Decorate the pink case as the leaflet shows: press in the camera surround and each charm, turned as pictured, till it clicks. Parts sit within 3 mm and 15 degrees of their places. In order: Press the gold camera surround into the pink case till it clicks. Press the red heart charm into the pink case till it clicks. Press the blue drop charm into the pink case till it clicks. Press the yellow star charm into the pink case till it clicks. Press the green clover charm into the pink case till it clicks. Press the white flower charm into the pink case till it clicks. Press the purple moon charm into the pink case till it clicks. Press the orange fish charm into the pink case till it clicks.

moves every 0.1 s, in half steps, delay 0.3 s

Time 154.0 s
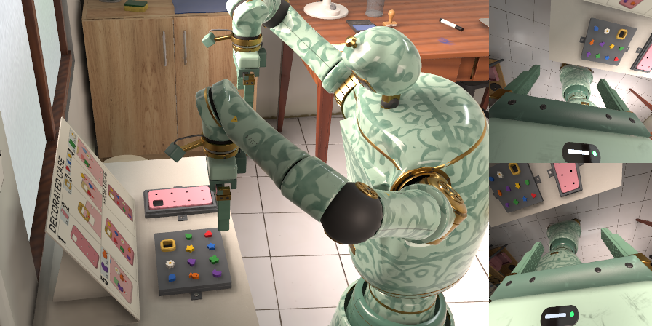C534 R507671570501600500487500599110e524639636 L494681477500600501487499599110e544642428

hold
L501498501 B500497495
B500489483
R502500504 B501479467
L500498508 B501470452
B500463441
B500459435
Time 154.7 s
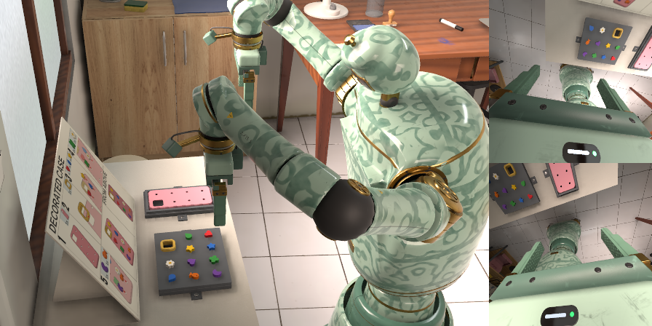C534 R508671579501600501492499600110e528639645 L491681487500600501492499600110e538642436

B500458433
B500459435
B500463442
B500470453
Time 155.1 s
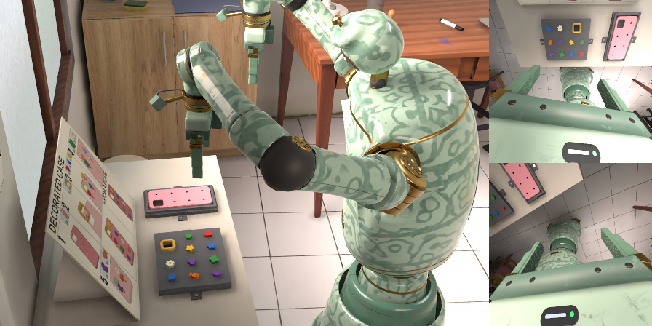C534 R517671621501600500513500599110e548639677 L481681535501600500513500599110e518642469

B501480468
B501490484
hold
hold
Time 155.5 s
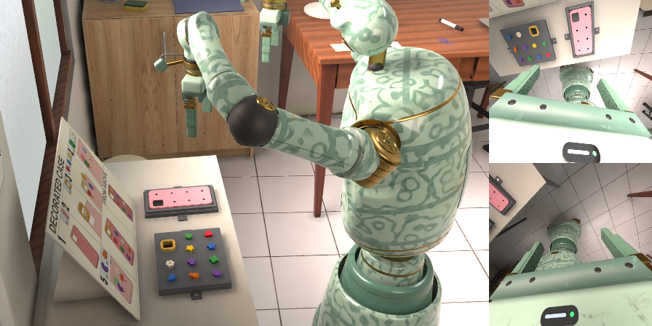C534 R527671643501600500525500597110e567640698 L480680561500600500525500597110e508642496

hold
hold
hold
hold
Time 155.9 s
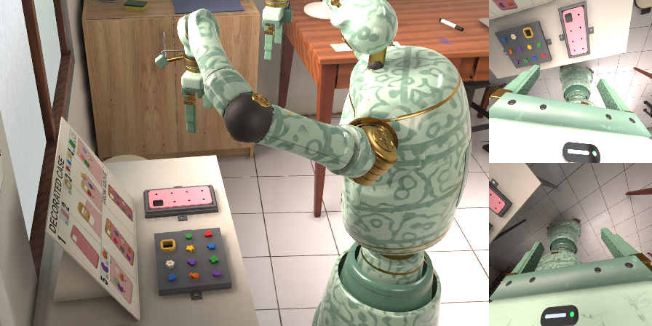C534 R527671644501600500526500597110e568640699 L480681562501600500526500597110e507642498

hold
hold
L497514489500496500460
L492530474500492500460
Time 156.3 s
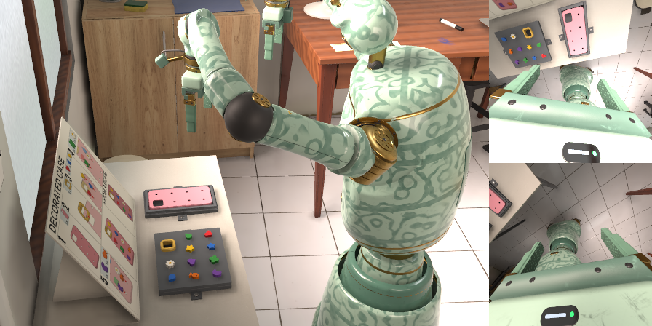C534 R527671644501600500526500597110e567640699 L480681562501600500526499597110e507642498

L482548457500488500460
L479562449500486500474
L477570442500484500500
L477572439500482500500
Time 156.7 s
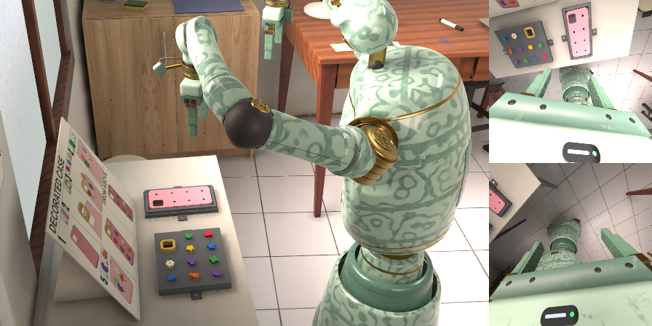C534 R527671644501600500526500597110e567640698 L477689556501600500519499598044e507646493

L477572439500482500500
L477572439499482501500
L476572440499482501500
L476572440500482500500
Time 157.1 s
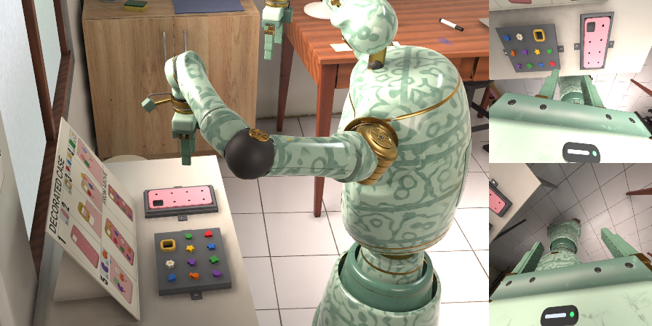C534 R527671644501600500526500597110e567640698 L473703544501600501508499600043e509657483

L476574438500484500500
L477574439500484503500
L480572447500482503500
L482568457500484500500
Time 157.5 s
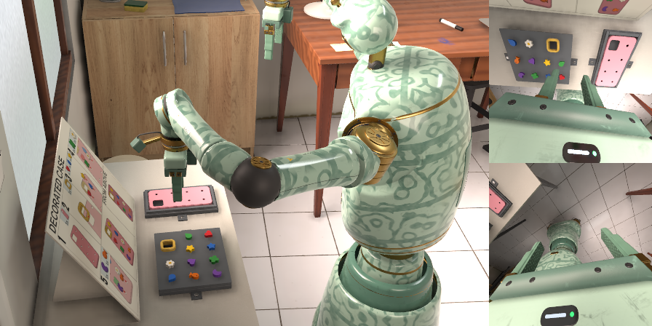C534 R527671644501600500526500597110e567640699 L467719531501600500494500600043e512667475

L489556471500490500500
L495540485499494501500
L500520494
hold
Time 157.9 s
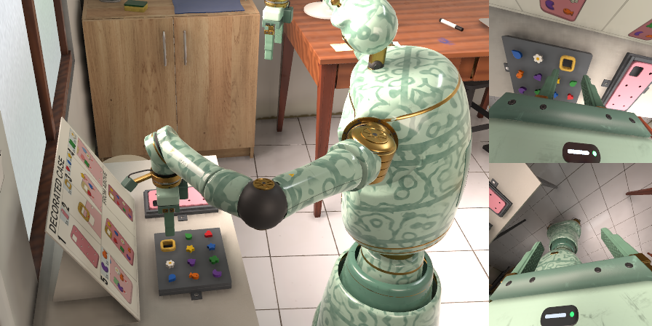C534 R527671644501600500526500597110e567640699 L463734521501600500484500599043e514674471

hold
hold
hold
hold
hold
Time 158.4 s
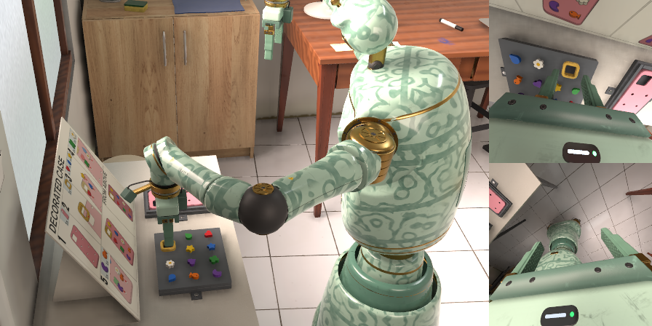C534 R527671644501600500526500597110e567640698 L463737521500600500482500598043e514675471

L501496501
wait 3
L501508499
L500516497503498500500
L497520497
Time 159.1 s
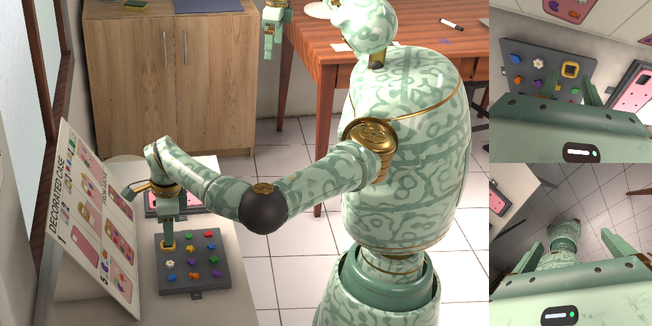C534 R527671644501600500526500597110e567640698 L463736521500600500482500598043e514675471

L499520499
L500520500
L501518499
L501510499
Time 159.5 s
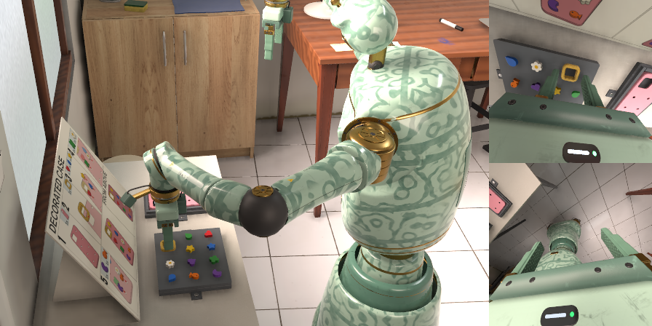C534 R527671644501600500526500597110e567640698 L463740520500600501482499598043e514676470

hold
hold
L501500501500500500460
L501500501500500500460
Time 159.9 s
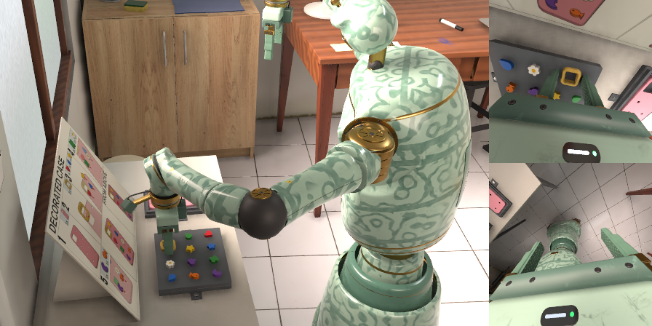C534 R527671644501600500526500597110e567640698 L463743520500600501482499598043e514677471

L500498500500500500460
L500498500500500500490
L500492500499500501490
L500480500499500501490
L496468513
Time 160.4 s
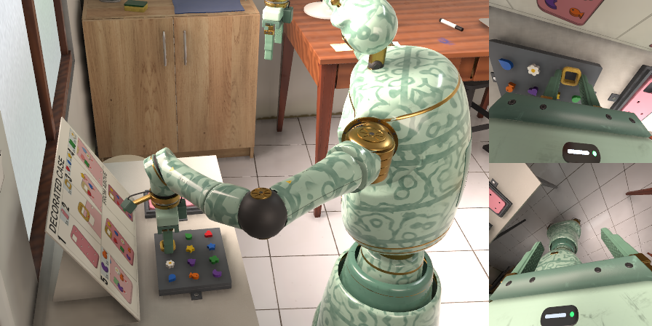C534 R527671644501600500526500597110e567640698 L463743520500600501482499598034e514677471

L492464539
L484470566
L479484586
L477494597
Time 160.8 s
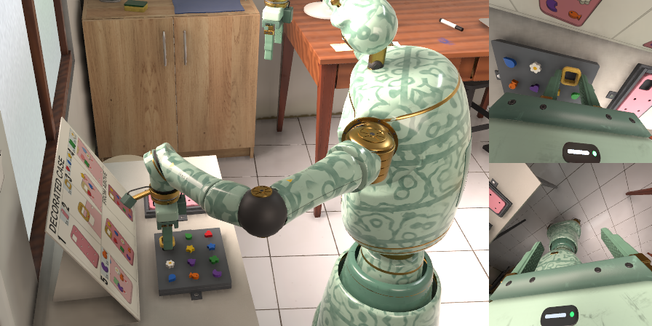C534 R527671643501600500526500597110e567640698 L462737524500600500482500598034e512675473

L477498600
L477500597501500501500
L478502593
L483508576
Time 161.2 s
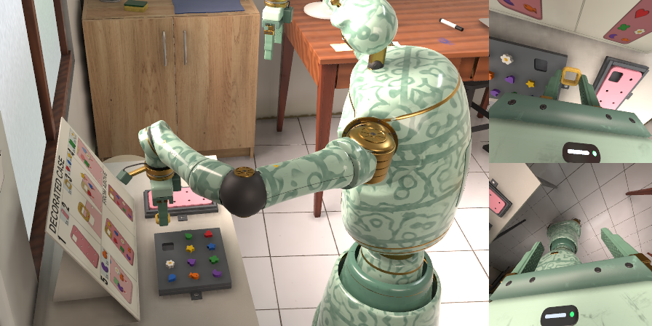C534 R527671644501600500526500597110e567639698 L457735541501600500482500598034e502673489

L488518549
L494518524
L499510510
hold
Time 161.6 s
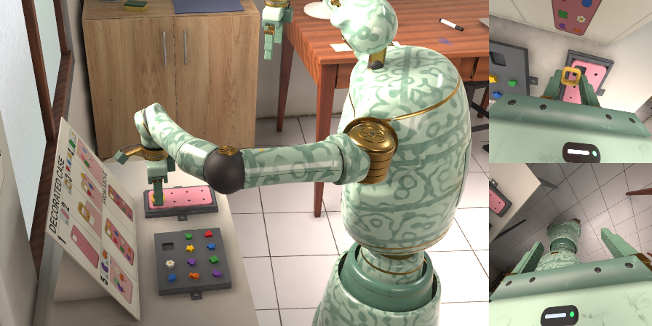C534 R527671644501600500526500597110e567639698 L453737559500600500482500598034e496675503

hold
hold
L503504497500504500500
L503510497500506500500
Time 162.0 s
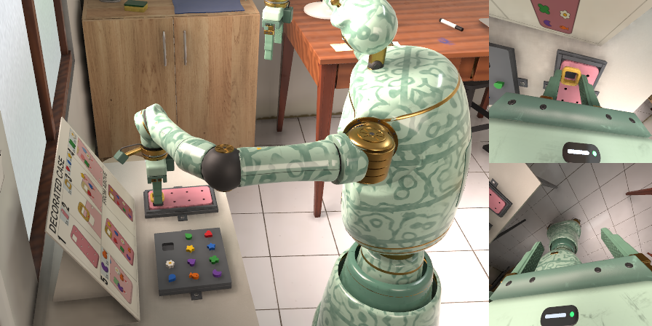C534 R527671644501600500526500597110e567640698 L452739561500600500481500598034e496675505

L503512497500504500500
L501512499500502500500
L501514499
L500514500
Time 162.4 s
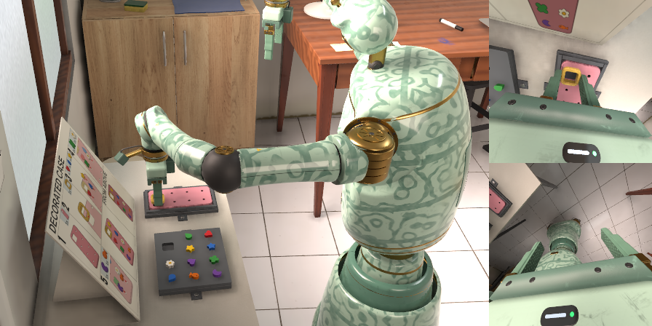C534 R527671644501600500526500597110e567640698 L452741561500600500484500599034e496677504

L500514500
L501520501
hold
L501518499
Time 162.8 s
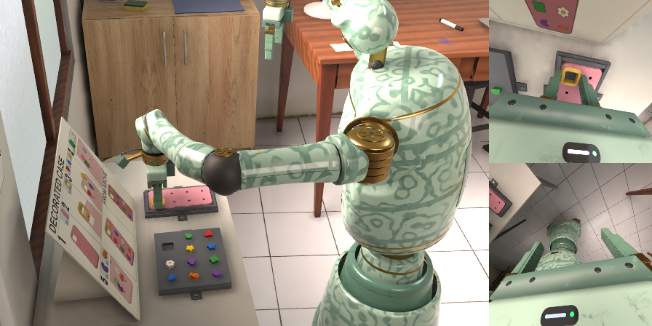C534 R527671644501600500526500597110e567639698 L452742561499600500485500599034e496678504

L501512499
L501506499
L500500500
L500494500
hold
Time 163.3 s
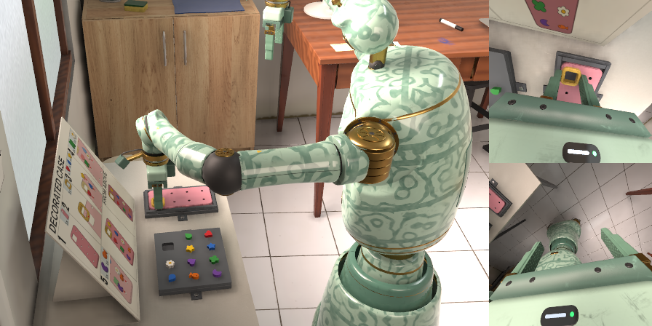C534 R527671644501600500526500597110e567640699 L452743561500600500484500599034e496678504

hold
hold
hold
L503500500
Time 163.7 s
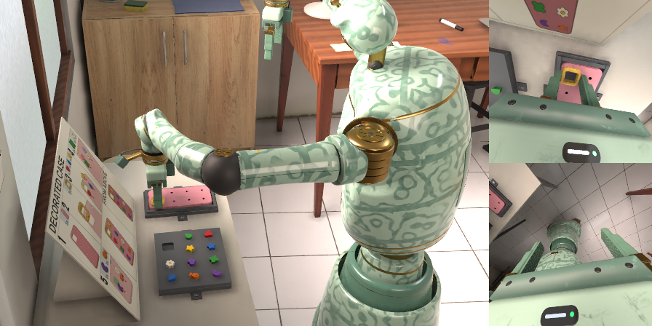C534 R527671644501600500526500597110e567640698 L452742561500600500485500599034e496677504

L503502500500500500510
L501502499500500500506
hold
hold
L500498500
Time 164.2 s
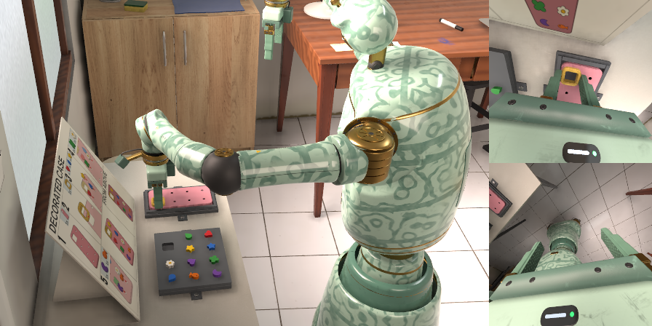C534 R527671644501600500526500597110e567640698 L452742561500600500485500599040e496678504

L500486500
L506474497500500500486
L524470479500498500500
L547472457500494500500
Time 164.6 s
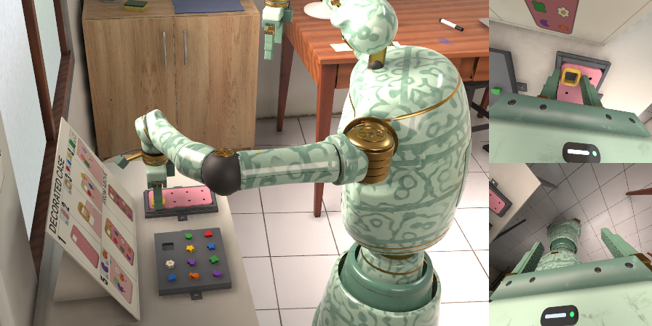C534 R527671644501600500526500597110e567640698 L452741561500600500485500599040e496677504

L566482441500492500500
L577494432500492500500
L580498429499492499500
L580500429500492497500
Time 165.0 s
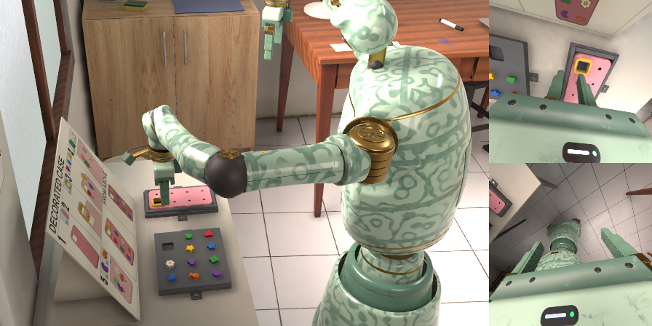C534 R527671644501600500525500597110e567640698 L461736553499600500481499598026e500673493

L579502431500492497500
L573506437499492499500
L556512453
L535518470500498497500
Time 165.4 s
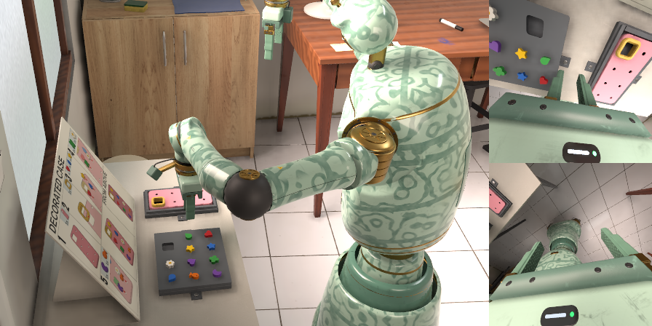C534 R527671644501600500526500597110e567640699 L480736537499600501475499597026e511673474

L516514485500498497500
hold
hold
hold
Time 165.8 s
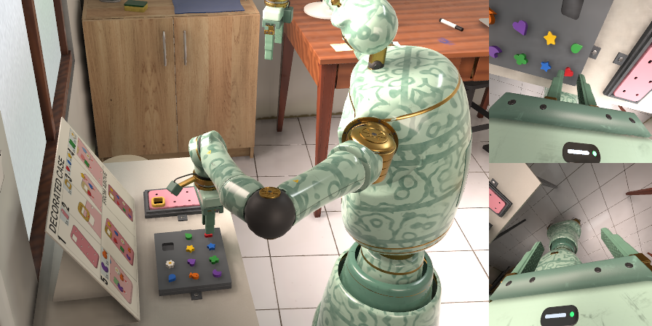C534 R527671644501600500526500597110e567640699 L486739531500600501473499596026e518675467

L501506501
L501514501500502500500
L500518500
L500514500
L500508500
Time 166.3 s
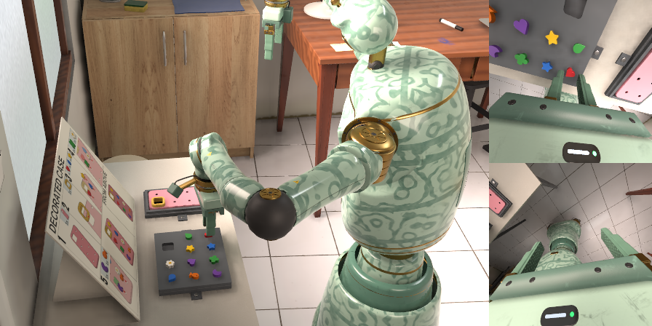C534 R527671644501600500526500597110e567640698 L487740532500600500473500596026e517675467

hold
hold
L501498501499500501474
hold
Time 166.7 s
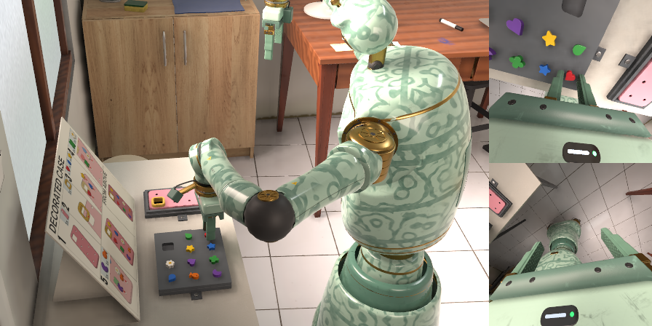C534 R527671644501600500526500597110e567640698 L486743532500600500474500596026e517676468

L501498499500500500500
hold
L500498500
L500488500
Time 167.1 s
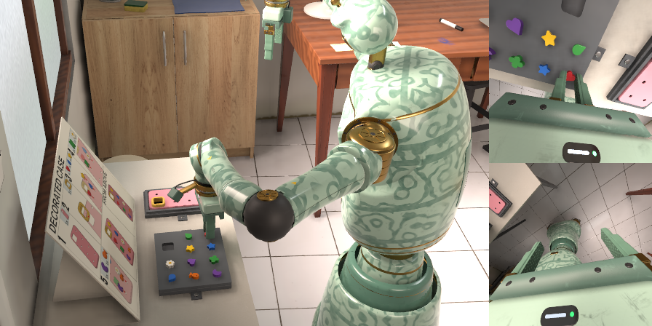C534 R527671644501600500526500597110e567640698 L486743532500600500474500596016e517676468

L499474504500498500500
L486466522500486500500
L468464544500472500500e464472540
L456478560499464499500e451472561
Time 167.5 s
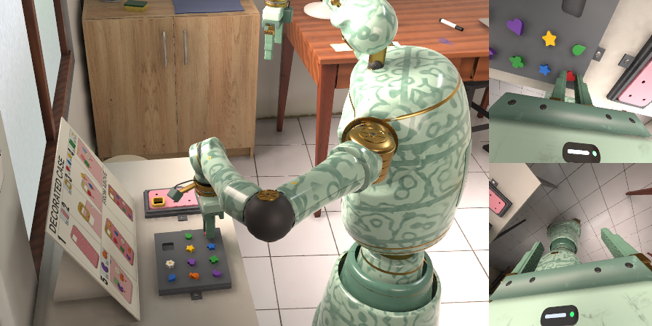C534 R527671644501600500526500597110e567640698 L486741532500600500473500596016e517675468

L448490569500464500500
L447498573501464501500
L447500573501462501500
L448502572500462503500
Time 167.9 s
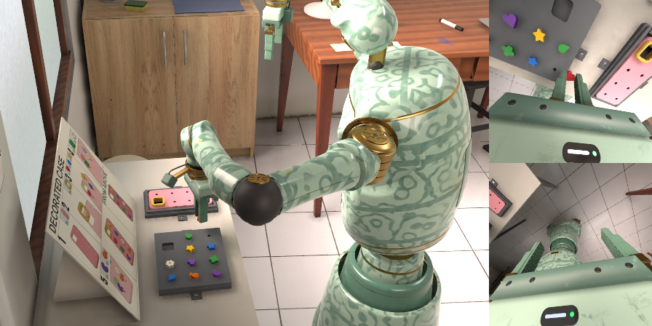C534 R527671644501600500526500597110e568639698 L479735542501600499454501589016e507670480

L451506569500464503500
L463514553501472501500
L476520532501482501500
L489516515
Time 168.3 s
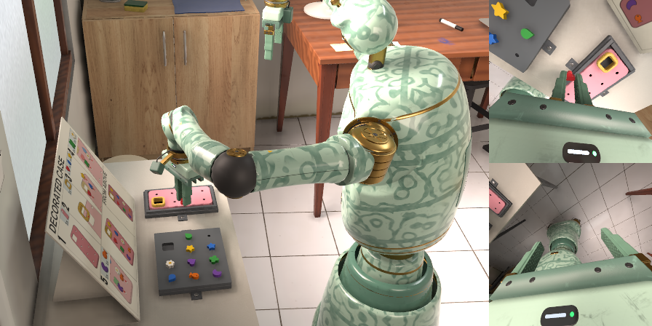C534 R527671644501600500526500597110e567639698 L467736557501600499431501572016e499669497

L499506504501498501500
L500500500
hold
hold
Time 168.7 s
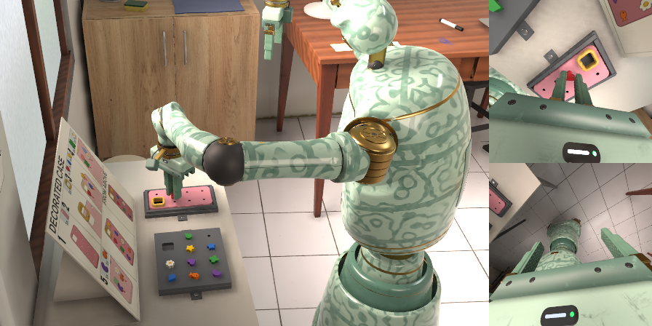C534 R527671644501600500525500597110e567639698 L462739564500600500423500564016e497670502

L501504499500496500500
L501510499500492500500
L501512499
L501512499
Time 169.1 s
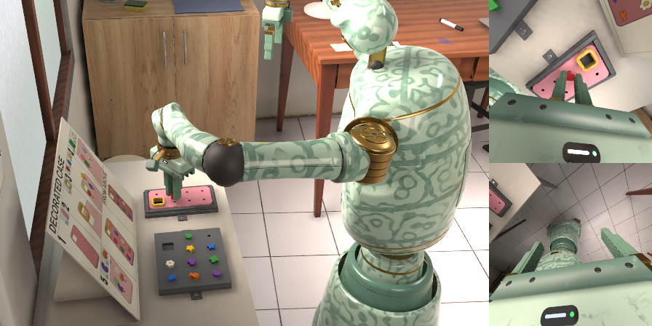C534 R527671644501600500526500597110e567640698 L462739564500600500422500563016e497670502

L501514499
L501514499
L500516500
L500522500
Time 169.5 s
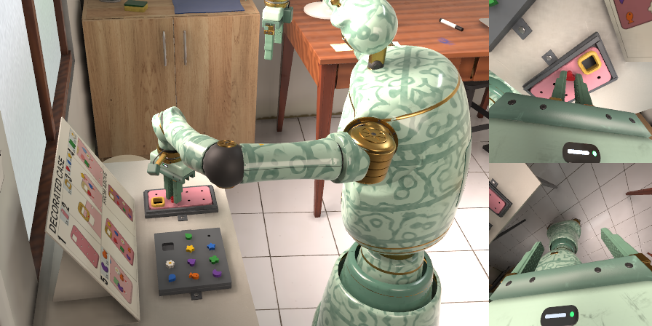C534 R527671644501600500526500597110e567640698 L462742563500600500421500561016e497672502

L501522499
L501520499
L501514499
L501508499
